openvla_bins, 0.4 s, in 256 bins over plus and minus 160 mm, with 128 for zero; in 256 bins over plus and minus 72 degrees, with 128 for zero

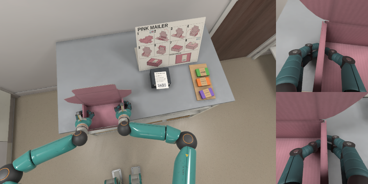R -96 78 988, -12 -44 89, 98 -19 4, 3, tips 0 -8 142, 12 13 146, -12 12 145. L -322 127 970, -17 -42 89, 97 -21 9, 8, tips 0 12 144, 12 -13 145, -12 -14 146. Base. Camera 1852, 1 -31 -95

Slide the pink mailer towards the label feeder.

128 128 128 128 128 128 0 128 128 128 128 128 128 128 128 128 128 125 121 128 128 128 57 128 138 129 128 122 129 128 123 128 128 128 128
